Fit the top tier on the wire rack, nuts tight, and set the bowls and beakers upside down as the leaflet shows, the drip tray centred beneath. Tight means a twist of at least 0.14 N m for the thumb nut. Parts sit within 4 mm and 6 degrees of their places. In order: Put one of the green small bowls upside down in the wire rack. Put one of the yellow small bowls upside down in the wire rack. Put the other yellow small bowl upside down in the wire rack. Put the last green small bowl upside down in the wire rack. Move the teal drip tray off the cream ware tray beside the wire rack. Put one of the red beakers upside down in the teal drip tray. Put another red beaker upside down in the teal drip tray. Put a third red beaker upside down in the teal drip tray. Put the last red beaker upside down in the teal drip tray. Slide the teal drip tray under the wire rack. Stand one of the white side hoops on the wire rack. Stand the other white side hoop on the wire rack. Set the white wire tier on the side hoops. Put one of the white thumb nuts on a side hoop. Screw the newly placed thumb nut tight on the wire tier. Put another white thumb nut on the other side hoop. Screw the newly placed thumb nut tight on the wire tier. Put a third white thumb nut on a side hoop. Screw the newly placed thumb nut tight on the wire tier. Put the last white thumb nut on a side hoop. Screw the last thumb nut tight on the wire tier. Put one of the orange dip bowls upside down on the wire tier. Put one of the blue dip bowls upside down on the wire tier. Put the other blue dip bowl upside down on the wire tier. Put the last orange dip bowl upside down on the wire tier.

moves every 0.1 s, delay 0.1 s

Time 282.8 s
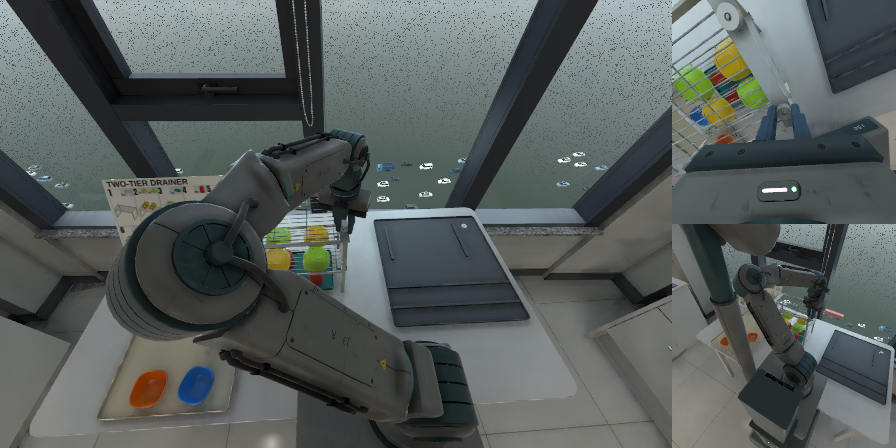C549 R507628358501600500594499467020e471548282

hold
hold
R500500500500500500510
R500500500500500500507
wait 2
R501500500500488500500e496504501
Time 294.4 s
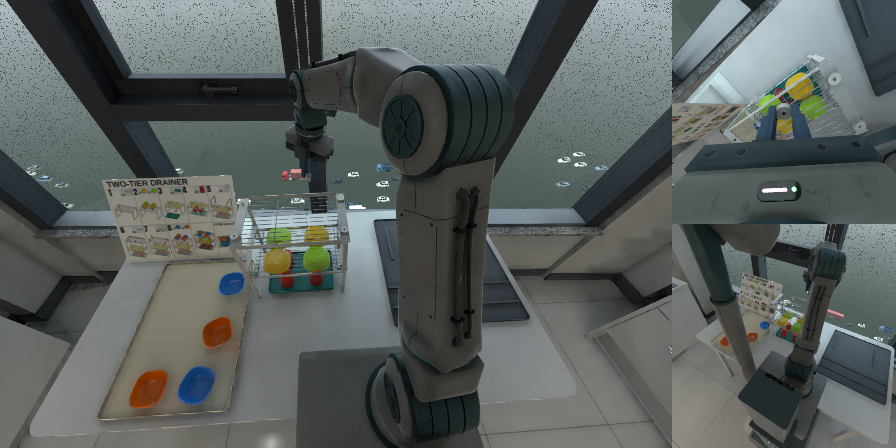C549 R473609390494600504596507472020e525533315

R439495487500463497500
R440499486500464497500
R442505487500467497500
R445511488500470497500e467521515
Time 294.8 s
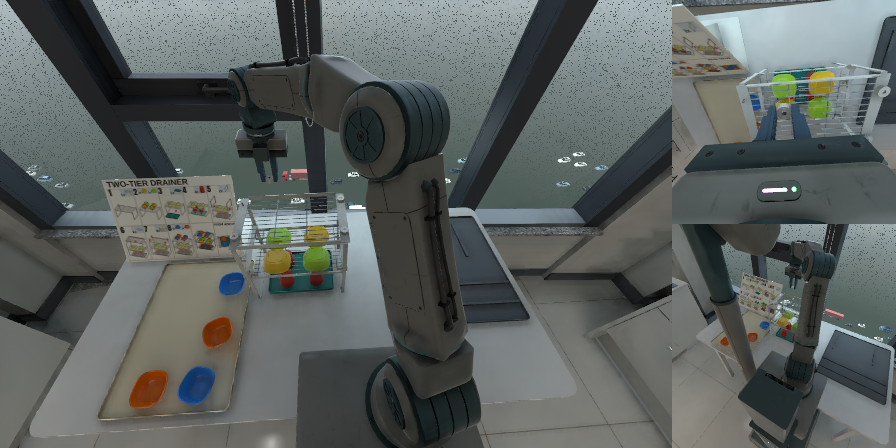C549 R451609386497600502598503518020e514540323

R456517490500475498500
R468521492500481498500
R483519495499488499500
R492514497499493500500
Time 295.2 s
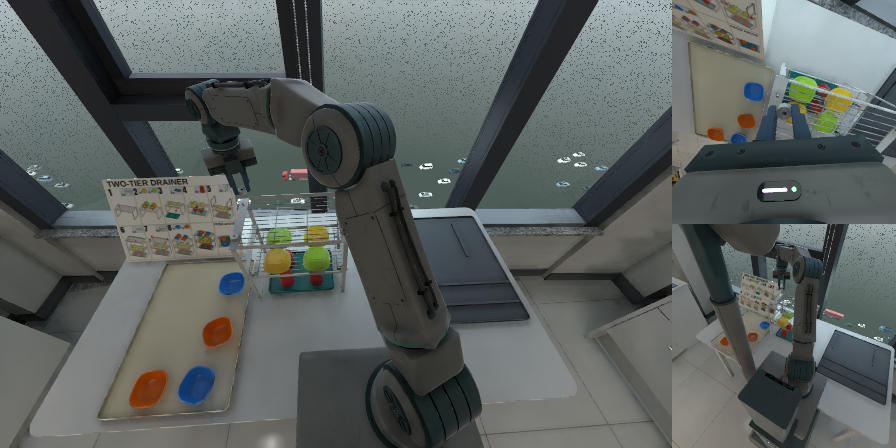C549 R436617382500600500589500546020e504547328

R498507499500497500500
R500503500
hold
R500501500500500500500
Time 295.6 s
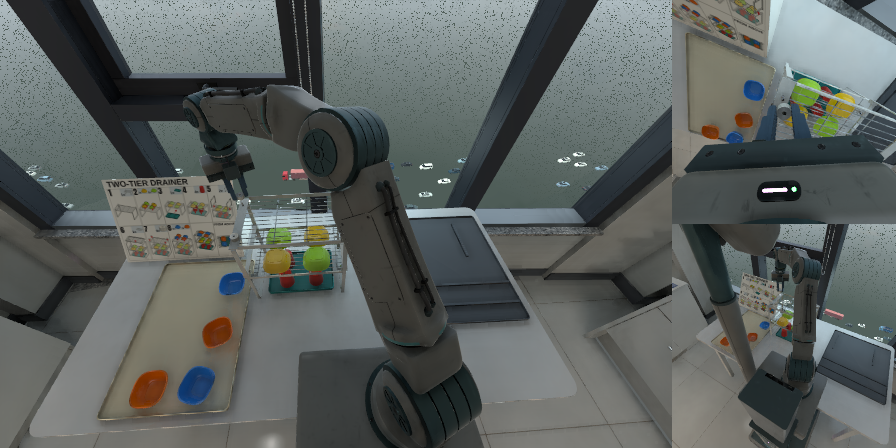C549 R436619382500600500587499549020e504548328

R500500500
hold
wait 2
R500502500500496500500
R499504501500491500500
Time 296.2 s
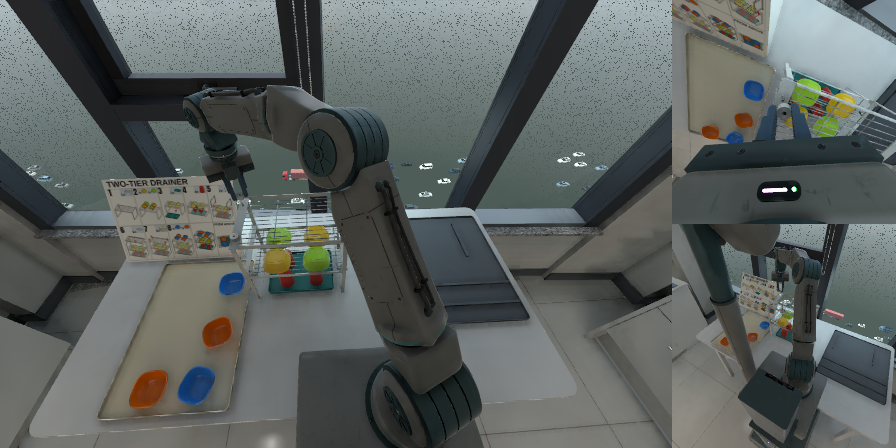C549 R435620382500600500585499552020e503548328

R498507502500486500500
R498508502500484500500
R498508502500486500500
R499508501500489500500
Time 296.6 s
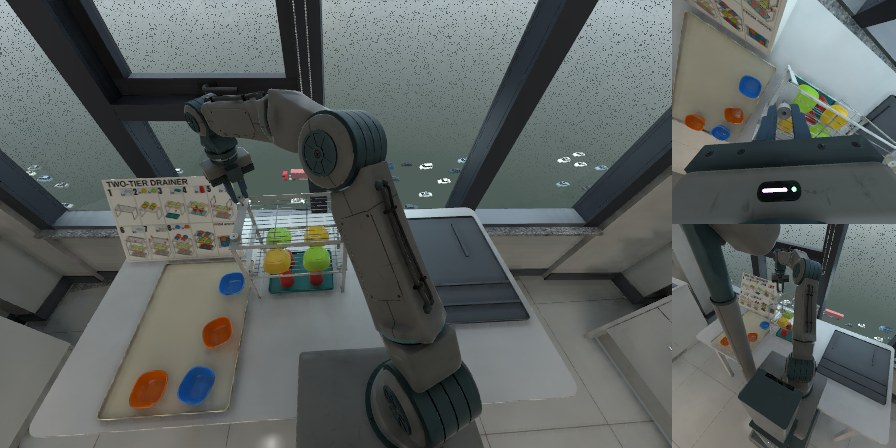C549 R434623383501600500574499567020e503550331

R499508501
R500508500500498500500
R500508500
R500510500
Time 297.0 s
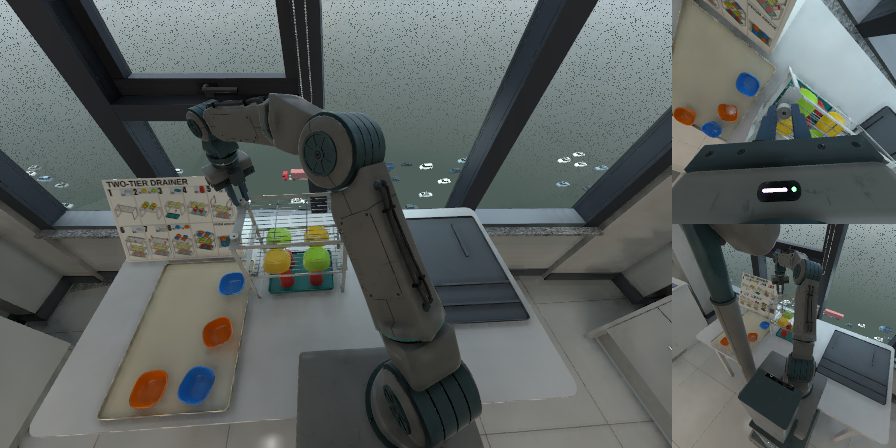C549 R434627383501600500570499571020e503551332

R500506500
hold
hold
R500502500500525500500
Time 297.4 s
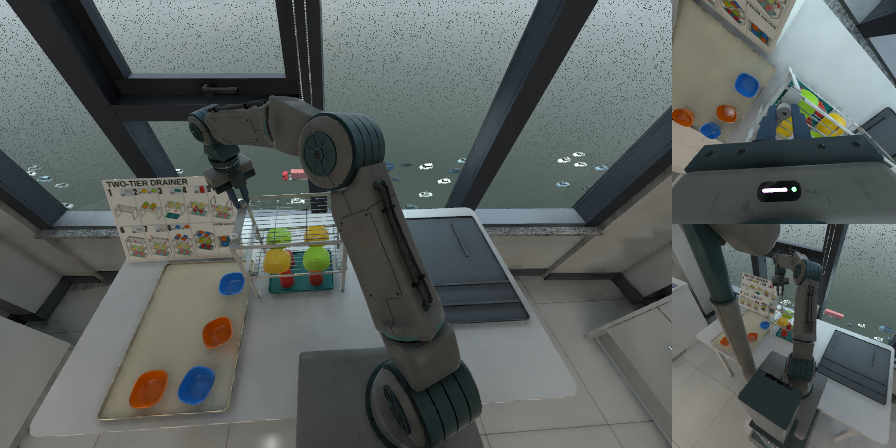C549 R434627383501600501573499569020e503551332

R500502500500549500500
R499502500500560500500
R499502500500561500500
R499502500500562500500
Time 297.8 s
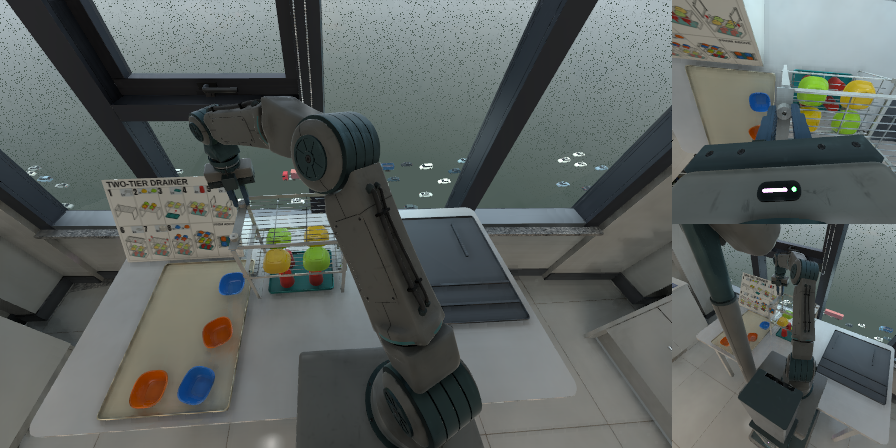C549 R434627383500600500599500489020e500550329

R499502500500562500500
R499502500500561500500
R499502500500561500500
R499502500500561500500e487498488
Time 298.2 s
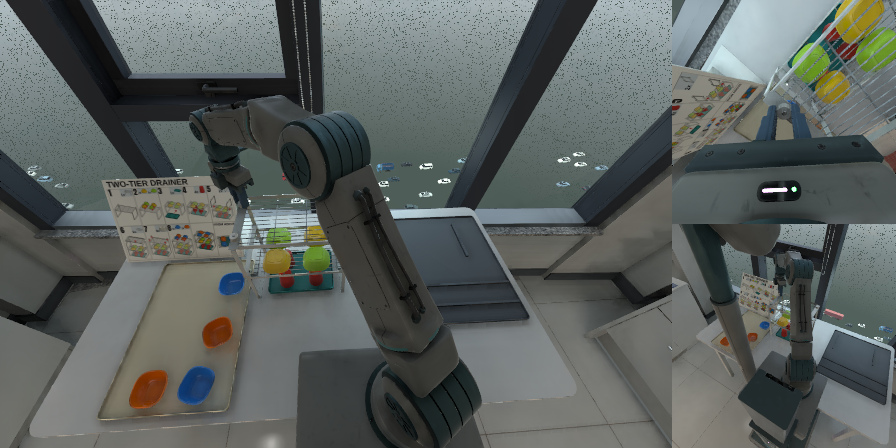C549 R435627383500600500554500416020e496549325

R498502500500561500500
R498502500500562500500
R498502500500562500500
R498502500500561500500
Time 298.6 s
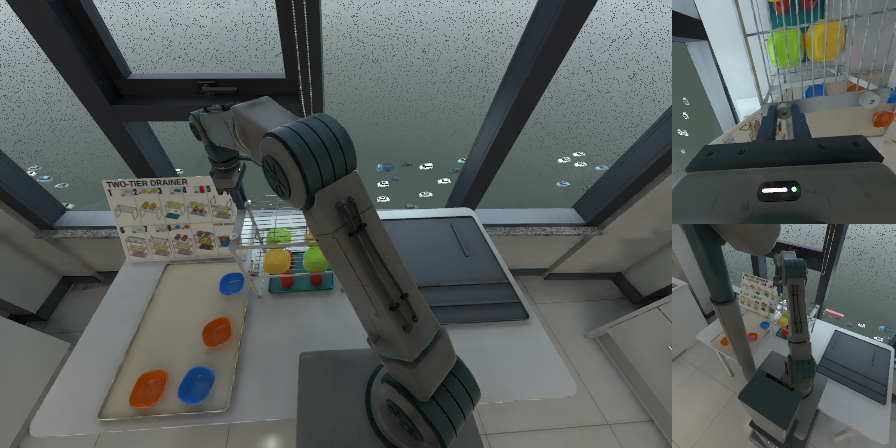C549 R435627383500600500468501405020e491548320

R498502500500561500500
R498501500500562500500
R498501500500562500500
R498501500500561500500
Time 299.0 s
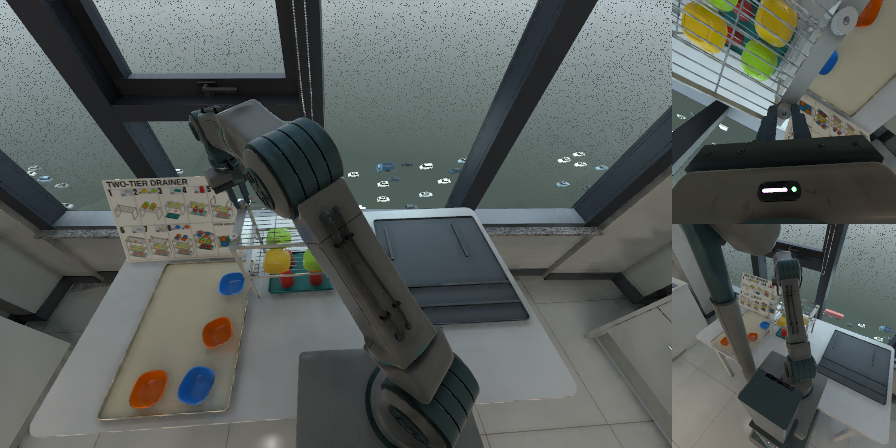C549 R435627383500600500410501456020e487549317

R498501500501561500500
R498501500501561500500
R498501500500562500500e486505490
R498501500500562500500
